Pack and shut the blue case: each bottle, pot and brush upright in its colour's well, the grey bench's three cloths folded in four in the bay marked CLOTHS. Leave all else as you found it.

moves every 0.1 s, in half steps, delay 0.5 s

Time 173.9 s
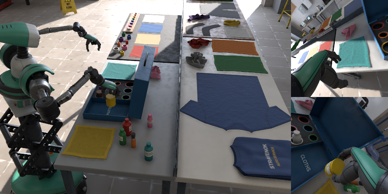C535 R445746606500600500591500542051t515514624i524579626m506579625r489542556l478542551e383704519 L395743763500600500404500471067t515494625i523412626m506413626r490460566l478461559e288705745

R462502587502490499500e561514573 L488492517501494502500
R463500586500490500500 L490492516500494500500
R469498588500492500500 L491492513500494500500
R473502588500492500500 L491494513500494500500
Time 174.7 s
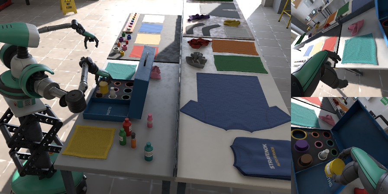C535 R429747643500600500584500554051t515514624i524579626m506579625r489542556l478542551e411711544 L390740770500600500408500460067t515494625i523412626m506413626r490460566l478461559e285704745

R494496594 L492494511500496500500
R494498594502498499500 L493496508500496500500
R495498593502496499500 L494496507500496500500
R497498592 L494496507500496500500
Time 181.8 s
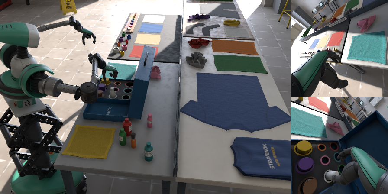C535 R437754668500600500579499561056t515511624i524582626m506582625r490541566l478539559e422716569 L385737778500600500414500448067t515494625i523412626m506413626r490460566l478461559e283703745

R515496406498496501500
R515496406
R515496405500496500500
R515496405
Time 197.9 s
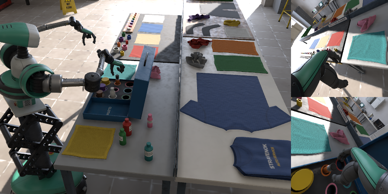C535 R446758702502600503579497561052t515513625i524580625m506580625r490540566l478539559e421718599 L385737779500600500414500448067t515494625i523412626m506413626r490460566l478461559e283702745

R497500406496502502500e492490413
R499500405498502501500e487488411
R502500406498504501500e480490412
R505500407496504502500
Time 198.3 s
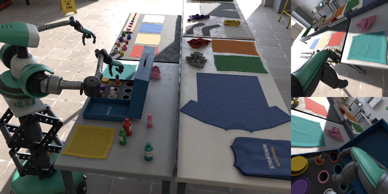C535 R445754686502600502580497560052t515513625i524580625m506580625r490540566l478539559e423717586 L385737778500600500414500448067t515494625i523412626m506413626r490460566l478461559e283702745

R507496408498504501500
R509496407498506501500
R512494408498506501500
R517494410498506501500
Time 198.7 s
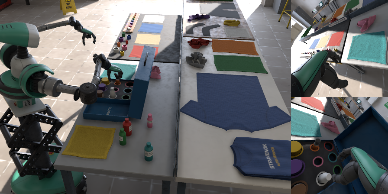C535 R445754666501600501581499558052t515513625i524580625m506580625r490540566l478539559e421715567 L385737778500600500414500448067t515494625i523412626m506413626r490460566l478461559e283702745

R519494409498508501500
R519492409500508500500
R517490410500508500500
R517492410500508500500
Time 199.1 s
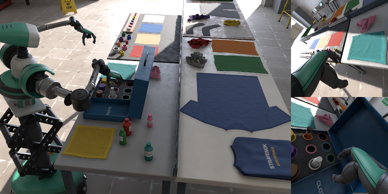C535 R447753646501600500584499555052t515513625i524580625m506580625r490540566l478539559e414713549 L385737778500600500414500448067t515494625i523412626m506413626r490460566l478461559e283702745

R517492410500506500500
R519492409498506501500
R520492411499508503500e442488461
R525492413501508502500e448494469
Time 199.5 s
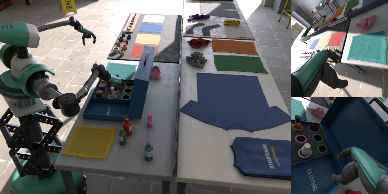C535 R451752626501600500586499550052t515513625i524580625m506580625r490540566l478539559e403710533 L385737778500600500414500448067t515494625i523412626m506413626r490460566l478461559e283702745

R530492415500506500500e456496477
R540494417500506500500
R546494420500506500500
R552494427
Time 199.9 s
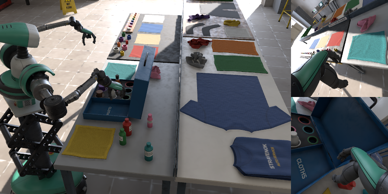C535 R455750606500600500589500546052t515513625i524580625m506580625r490540566l478539559e390705522 L385737778500600500414500448067t515494625i523412626m506413626r490460566l478461559e283702745

R550498437499504498500
R537516456
R521532474
R508534489
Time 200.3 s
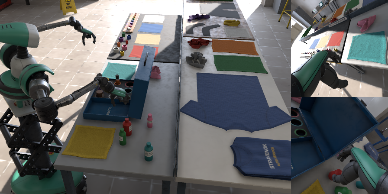C535 R462749588500600500591500541052t515513625i524580625m506580625r490540566l478539559e380704517 L385737778500600500414500448067t515494625i523412626m506413626r490460566l478461559e283702745

R501526497
R498512501
hold
R500500500
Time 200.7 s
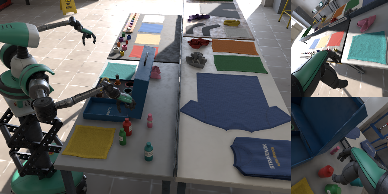C535 R471751576500600500592500539052t515513625i524580625m506580625r490540566l478539559e379703517 L385737778500600500414500448067t515494625i523412626m506413626r490460566l478461559e283702745

R500500500
hold
hold
R500506500t500503500i499499500m500499500
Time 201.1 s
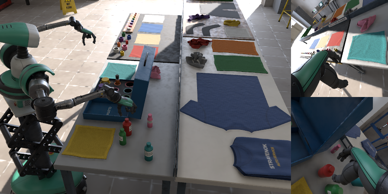C535 R472755576501600500592499539052t515513625i524580625m506580625r490540566l478539559e379703517 L385737778500600500414500448067t515494625i523412626m506413626r490460566l478461559e283702745

R498514501t500508499i499497500m500497499r500500499l501500499
R497526499t500503500i500499500m500499500r500500501l501500500
R497534499t500507499i500496500m500496500r500500499l500500499
R499534498t500497500i501500500m500500501r500500501l500500501
R500530500
R500526500i500501500
R500522500
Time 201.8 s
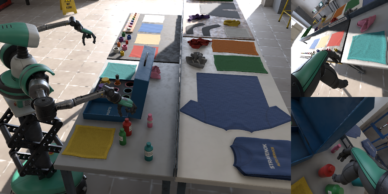C535 R472757576501600500592500539049t515516624i523579625m506579625r490540565l479539559e379703517 L385737778500600500414500448067t515494625i523412626m506413626r490460566l478461559e283702745

R500520500e503508501
R498516501
R500508500
hold
